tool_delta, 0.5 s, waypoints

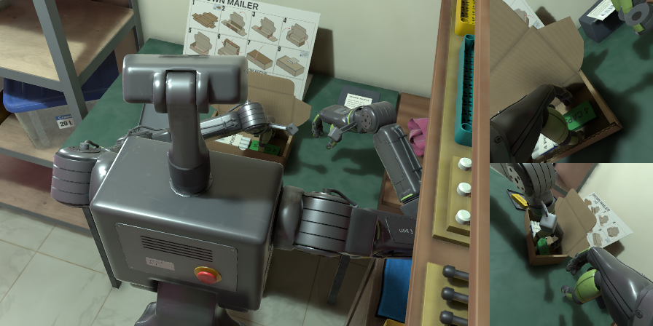R 230 922 910, -10 99 12, -52 -16 84, 28, tips 15 25 124, 23 68 125, 7 68 126, -10 40 66, -22 39 59. L 78 1023 980, 0 100 -1, -29 -1 -96, 62, tips 15 -8 124, 24 -85 125, 6 -85 125, -10 -41 64, -22 -39 56. Base. Camera 1889, 1 75 66, 100 -2 0

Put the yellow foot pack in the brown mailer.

R500500500500500500500t500499500i500500500m500500500r500500500l500500500 L488511440500500499501t500500500i500500500m500500500r500500501l500500503 B500500500
